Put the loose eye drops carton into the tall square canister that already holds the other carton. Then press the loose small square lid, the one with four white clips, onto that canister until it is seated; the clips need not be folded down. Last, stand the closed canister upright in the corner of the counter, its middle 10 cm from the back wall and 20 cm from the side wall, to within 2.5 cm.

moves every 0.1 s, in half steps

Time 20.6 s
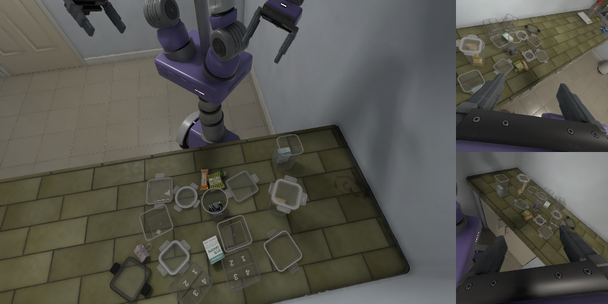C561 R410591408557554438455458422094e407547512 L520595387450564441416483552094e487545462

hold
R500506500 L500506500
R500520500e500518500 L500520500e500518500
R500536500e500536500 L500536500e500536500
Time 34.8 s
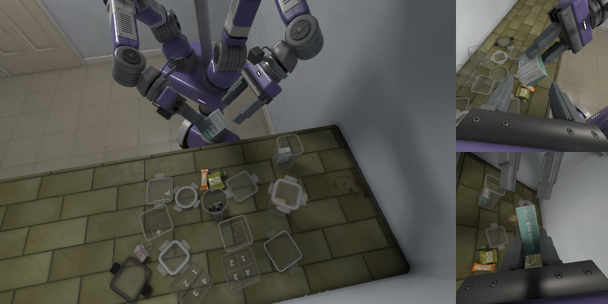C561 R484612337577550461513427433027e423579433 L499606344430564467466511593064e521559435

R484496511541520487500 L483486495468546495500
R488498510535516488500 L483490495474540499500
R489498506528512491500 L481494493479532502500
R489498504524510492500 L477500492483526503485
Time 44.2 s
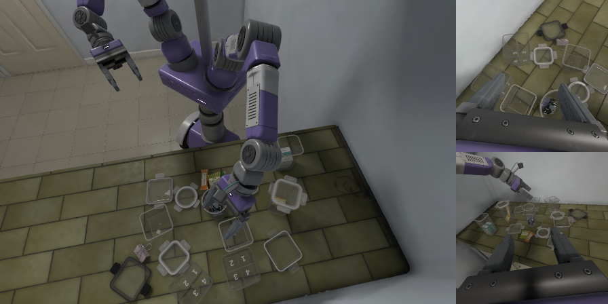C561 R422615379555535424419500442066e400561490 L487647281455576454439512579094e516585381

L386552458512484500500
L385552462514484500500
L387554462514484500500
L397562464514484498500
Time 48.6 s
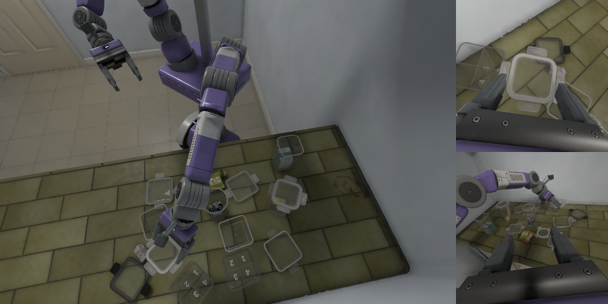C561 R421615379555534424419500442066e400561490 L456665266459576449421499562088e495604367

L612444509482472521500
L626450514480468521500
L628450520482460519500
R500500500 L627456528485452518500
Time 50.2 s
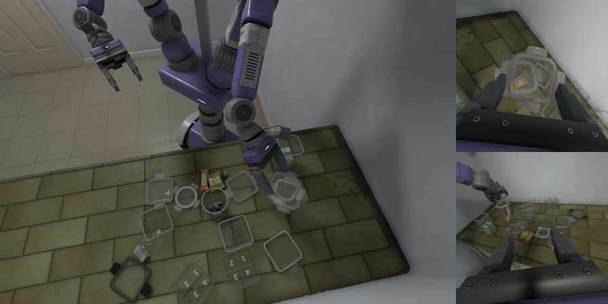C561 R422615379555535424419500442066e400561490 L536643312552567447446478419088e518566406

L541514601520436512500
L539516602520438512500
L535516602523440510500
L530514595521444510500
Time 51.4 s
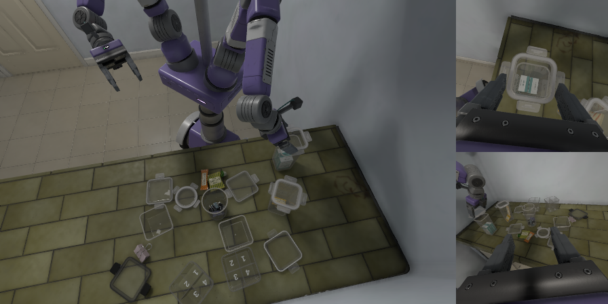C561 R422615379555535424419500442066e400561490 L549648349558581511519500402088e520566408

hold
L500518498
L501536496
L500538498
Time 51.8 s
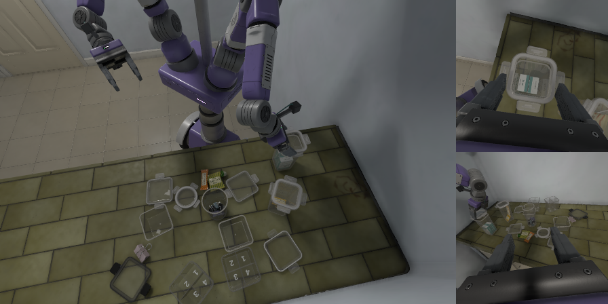C561 R421615379555535424419500442066e400561490 L549653349558581511519500402088e519567406

L500528498
L500520500
L500518500
hold
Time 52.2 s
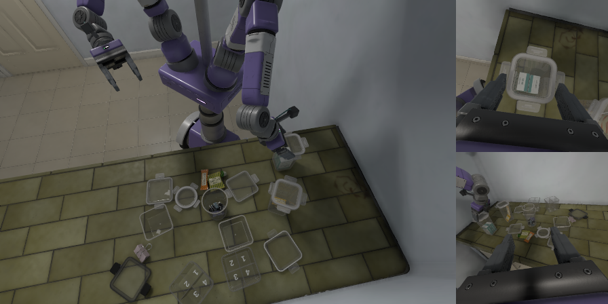C561 R421615379555535424419500442066e400561490 L549658348558581511519500402088e519568404

L500504500500500500510
hold
L500502500
hold
hold
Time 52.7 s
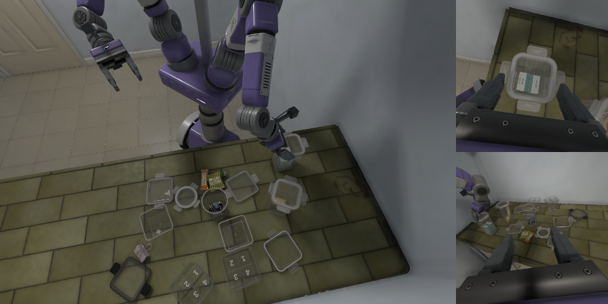C561 R421615379555535424419500442066e400561490 L549658348558581511519500402094e519568403

hold
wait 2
L500484500
L504468501500500500472
L514472502
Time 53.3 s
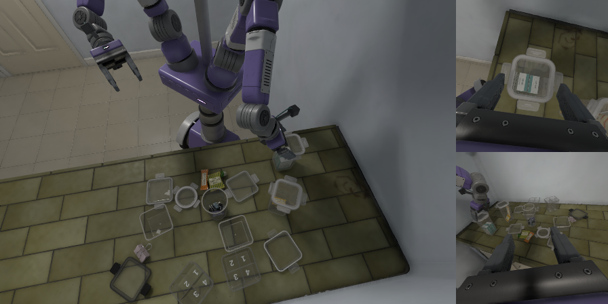C561 R422615379555535424419500442066e400561490 L549655349558581511519500402094e519567405

L525488506500502500500
L530500505
L528506505
L516514503
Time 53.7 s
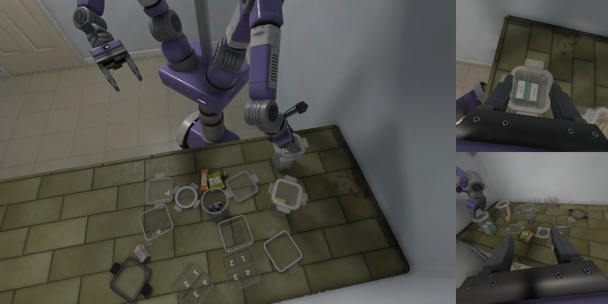C561 R422615379555535424419500442066e400561490 L555654350558581511518500402066e521567407

L506520503
L500520500
L500516500
L500516500
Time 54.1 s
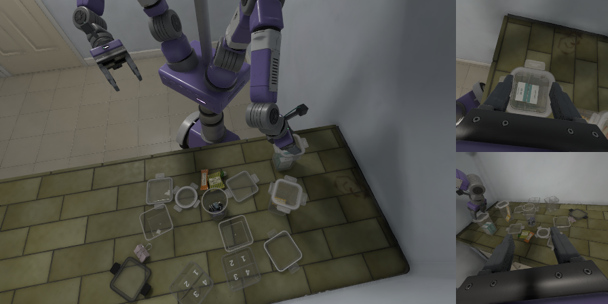C561 R421615379555534424419500442066e400561490 L555657350558581511518500402066e520567405

L500520498
L500522498
hold
hold
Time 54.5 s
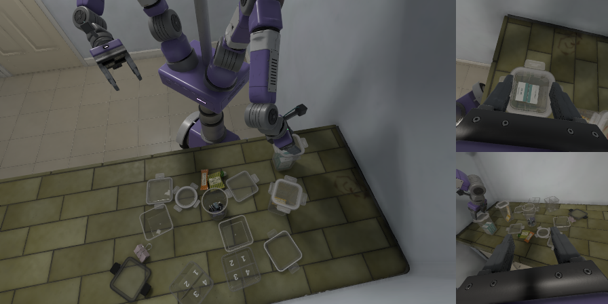C561 R421615379555534424419500442066e400561490 L555657350559580511518500402066e520568405

L500492498
L494470497501500496528
L473478493505500472500
L443510490511500451500
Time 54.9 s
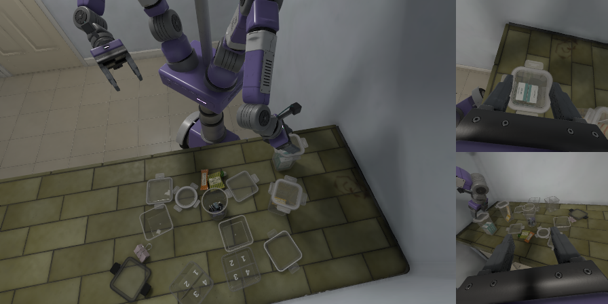C561 R422615379555534424419500442066e400561490 L551654349568572513519500402066e519568404

L433554486512500445500e442556390
L442584486508500453500
L461608493505500472500
R508498499 L514498500498500498492
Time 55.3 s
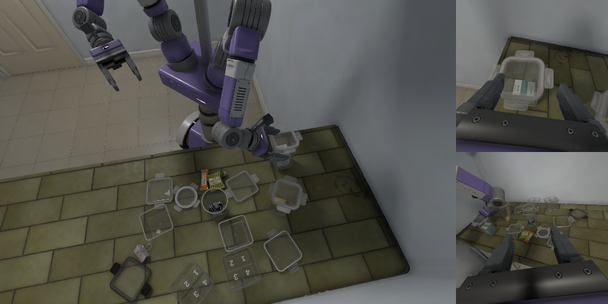C561 R422615379555534424419500442066e400561490 L545657348581556517519503402094e512574391

hold
L501498496
R498500500
hold
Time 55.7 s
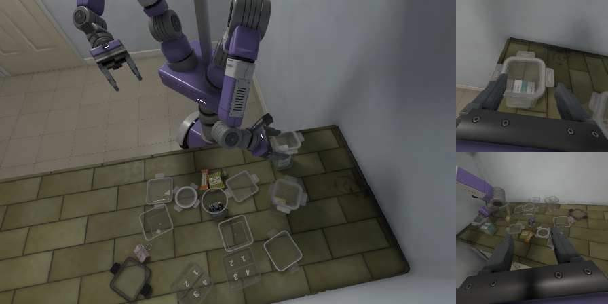C561 R422615379555534424419500442066e400561490 L545657348582555516519502402086e512574392

hold
hold
hold
hold
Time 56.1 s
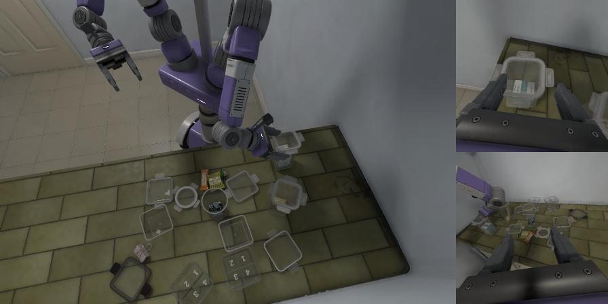C561 R421615379555535424419500442066e400561490 L545657348582555516519502402086e512574392

hold
L505502497
L507500493
L510500490
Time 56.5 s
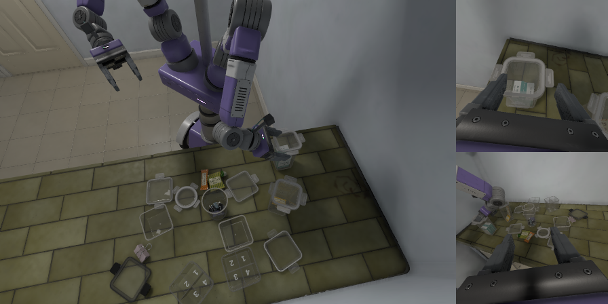C561 R422615379555535424419500442066e400561490 L546656347582555517519502402086e512574392

L512500490
L510500490
L510500492
L510500492
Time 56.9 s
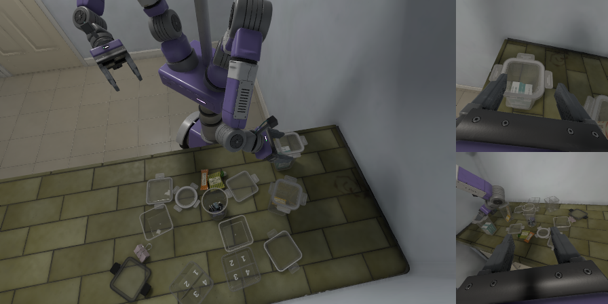C561 R422615379555535424419500442066e400561490 L548656345581556516519501402086e512574391

L510500492
L509492493
L507482495
L502472500500500498500
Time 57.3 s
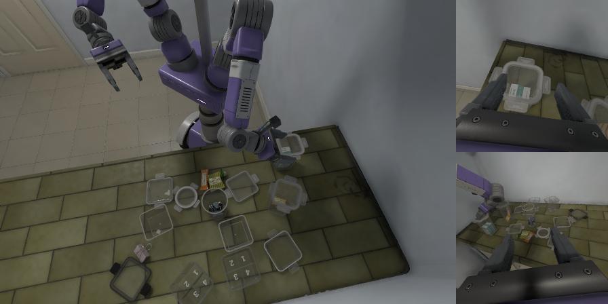C561 R422615379555535424419500442066e400561490 L549654344581556516519501402086e513574391

L491470505501500496508
L478476510499498492500
L467488515500496490500
L467498515500496490500
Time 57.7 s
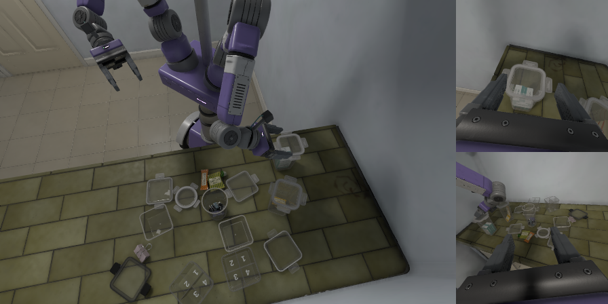C561 R422615379555535424419500442066e400561490 L544650346584551518521500402092e511573392

L474500512500498490500
L484498507
hold
hold
hold
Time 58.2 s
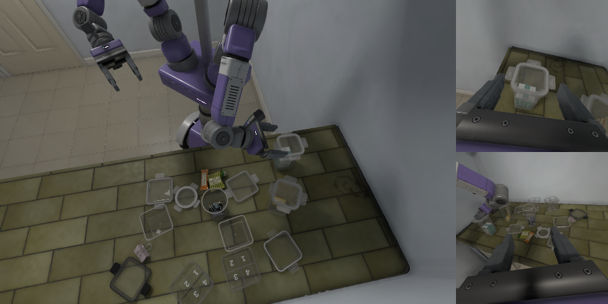C561 R422615379555535424419500442066e400561490 L542650348586548518521499402094e509573392

hold
hold
L492522501500504500500
L484544499500508500500
L484560497502508500500
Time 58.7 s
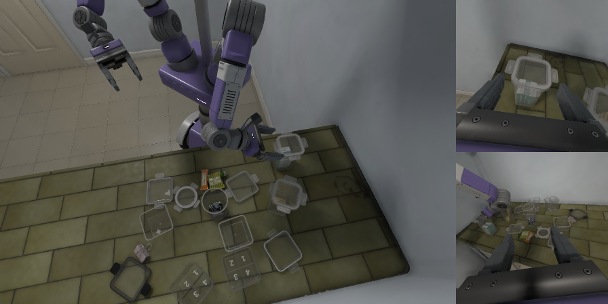C561 R422615379555535424419500442066e400561490 L539655347587548515518499402094e508575390

L490570498
L496578501
L500580500
L508574501
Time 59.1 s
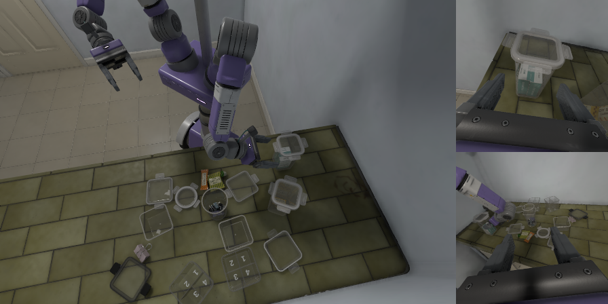C561 R422615379555535424419500442066e400561490 L539672347587548515517500401094e504582381

L520562503
L537540507
L551520509
L557508510
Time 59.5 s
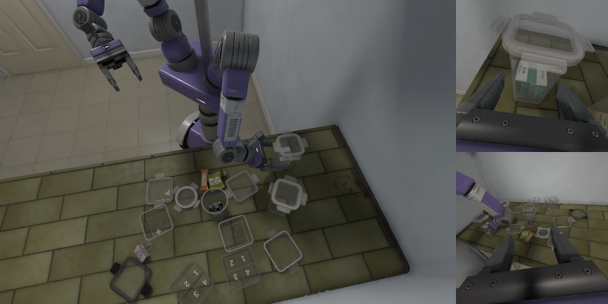C561 R422615379555535424419500442066e400561490 L547679349587548515517500401094e505587377

L555504510
L545504508
L533502506
L518500503
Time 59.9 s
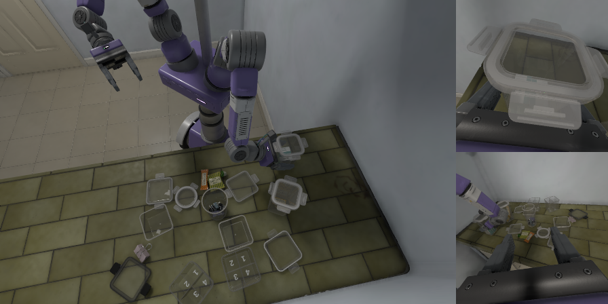C561 R422615379555535424419500442066e400561490 L556680350587548515517500401094e510587378

hold
hold
L498500500500500500479
hold
L500500500
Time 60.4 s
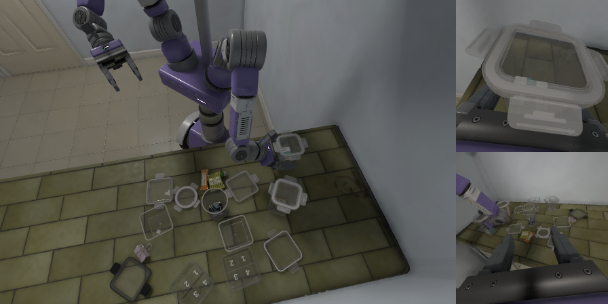C561 R422615379555535424419500442066e400561490 L556680350587548515517500401092e510587378

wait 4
L500500500500500500494
hold
hold
L502476498500502500500
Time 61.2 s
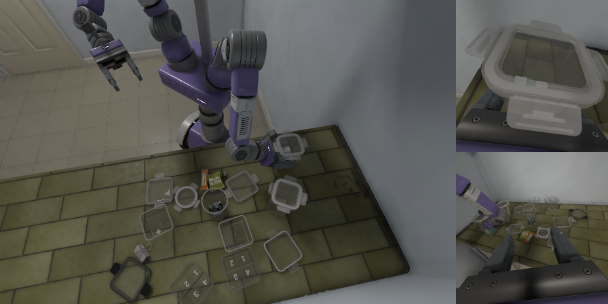C561 R422615379555535424419500442066e400561490 L556680350587548515517500401078e510587378

L505448493500504500500
L524426478500514500500
L543418461500526500500
L561414444498534500500
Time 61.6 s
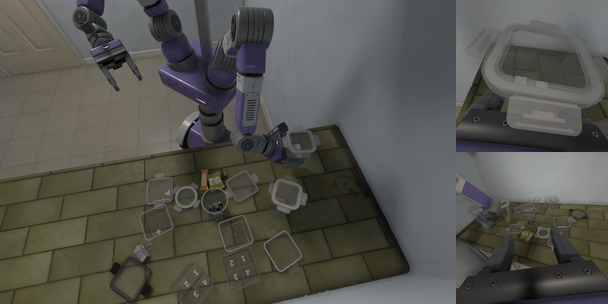C561 R422615379555534424419500442066e400561490 L563664344587548503503500400078e513578387

L569412433498540500500
L573416421500546500500
L572426413500550500500
L570446401500552500500
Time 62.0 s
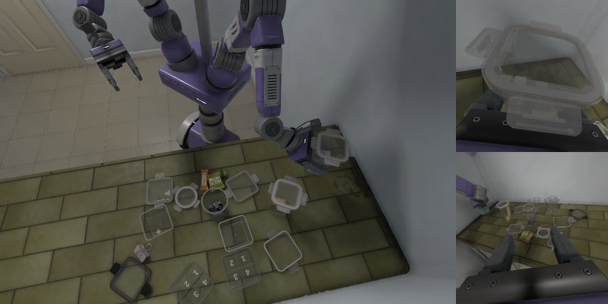C561 R422615379555534424419500442066e400561490 L578648327583549474470500405078e520571398

L566468392500556500500
L559494382500556500500
L550516377498556500500
L538538375498554500500
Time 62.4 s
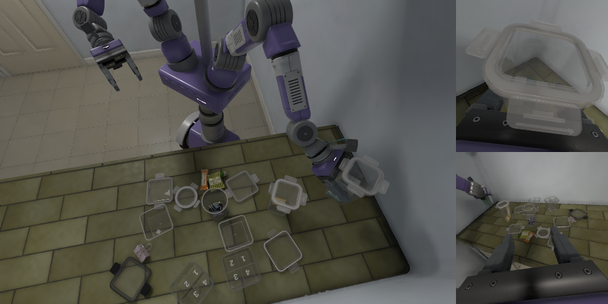C561 R422615379555534424419500442066e400561490 L590647302567548443435500424078e524576394

L527556379500550500500
L519570381500546500500
L514576387498544502500
L510574394498540502500
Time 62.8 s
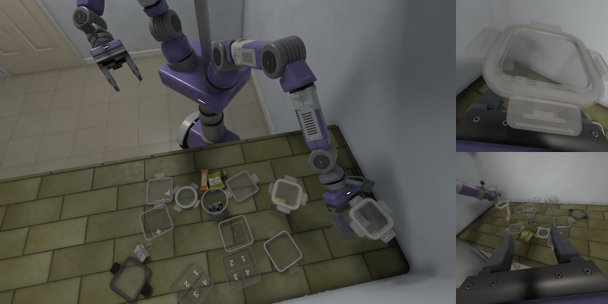C561 R422615379555535424419500442066e400561490 L594661278545548425414501449078e536595382

L512568407498534502500
L508562428498526502500
L507554450496518501500
L503548472496510501500
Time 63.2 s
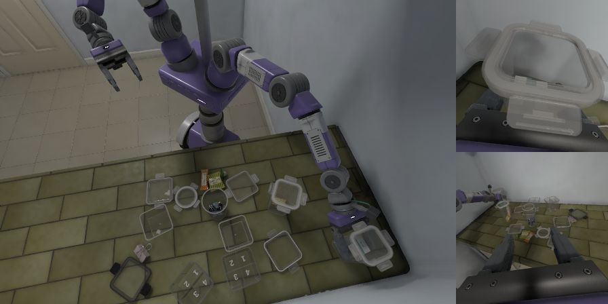C561 R422615379555535424419500442066e400561490 L595673264531547418406500465078e545620376

L502546490
L498536498
L500524500500500500500
L500512500
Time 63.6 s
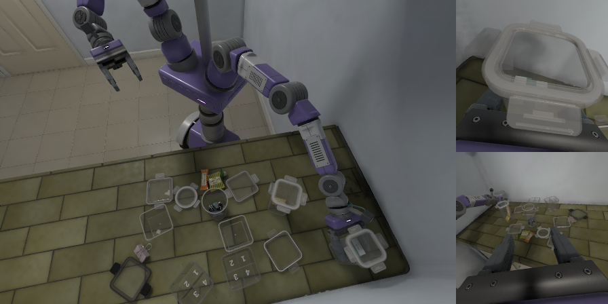C561 R422615379555535424419500442066e400561490 L596680263530547417406500466078e547628376

hold
hold
hold
L498502500
L498504500
hold
hold
L500500500500500500500
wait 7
L500500500500500500516
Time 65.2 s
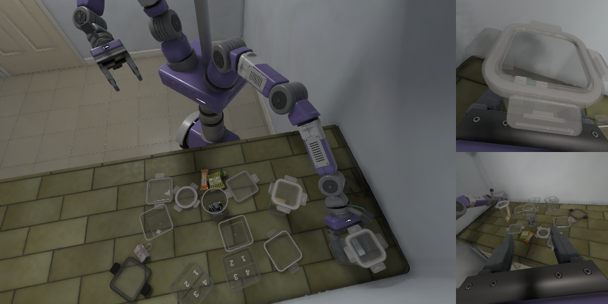C561 R422615379555535424419500442066e400561490 L596680263530547417406500466078e547628376

hold
hold
hold
hold
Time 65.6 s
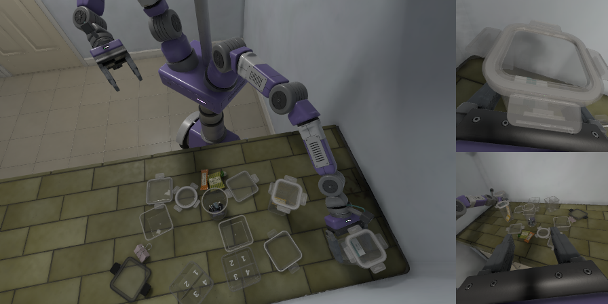C561 R422615379555535424419500442066e400561490 L596680263530547417406500466094e547628376

hold
L499500504
L492504523
L484504544500500502500
L477498561
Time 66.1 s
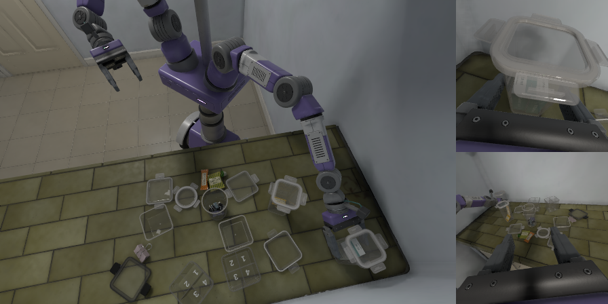C561 R422615379555535424419500442066e400561490 L594681268530547417406500465094e551622380

L475494571
L479490575
L487484575
L494482568
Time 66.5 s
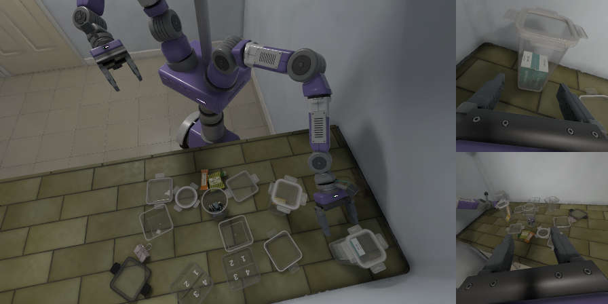C561 R422615379555535424419500442066e400561490 L590678283530547417406500466094e560611395

L498484559
L498488544
L499492528
L500496514
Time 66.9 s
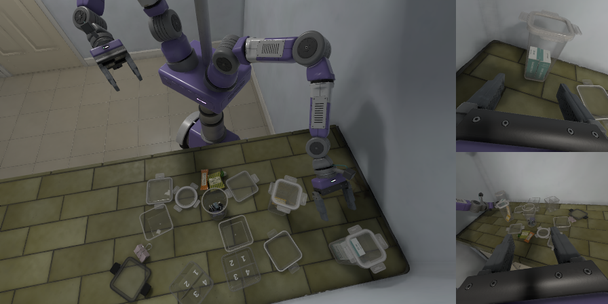C561 R422615379555535424419500442066e400561490 L589675293530547417406500466094e563605403

hold
hold
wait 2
L502500500
L504500499
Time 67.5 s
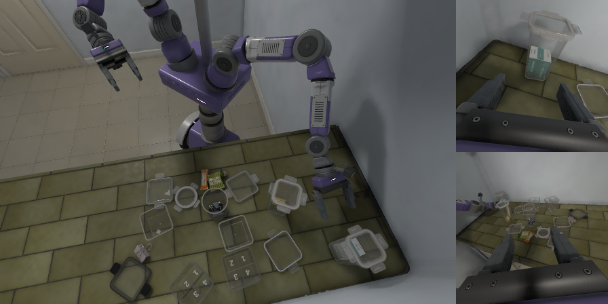C561 R422615379555535424419500442066e400561490 L589675294530547417406499466094e563604404

hold
L502500500
hold
hold
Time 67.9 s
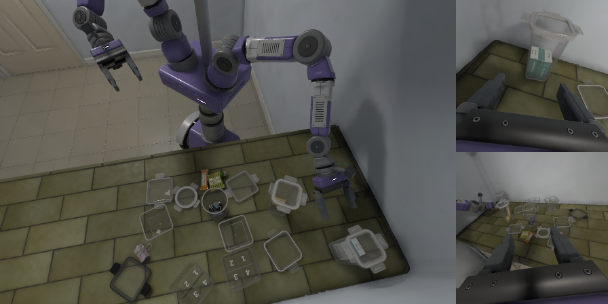C561 R422615379555535424419500442066e400561490 L590675294530547417406499466094e563605404

hold
hold
hold
hold
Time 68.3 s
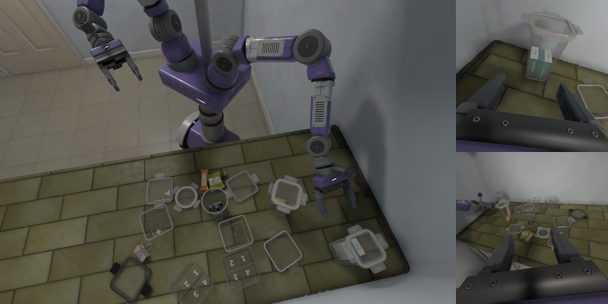C561 R422615379555535424419500442066e400561490 L590675294530547417406499466094e563605404

hold
hold
hold
hold
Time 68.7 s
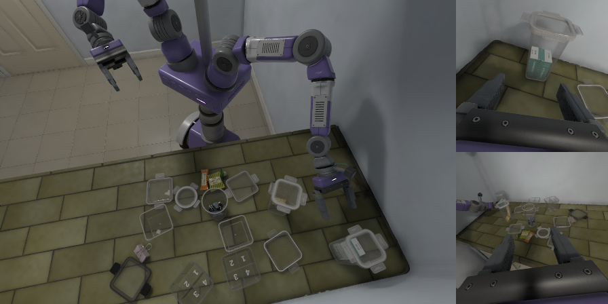C561 R422615379555535424419500442066e400561490 L590675294530547417406499466094e563605404

done
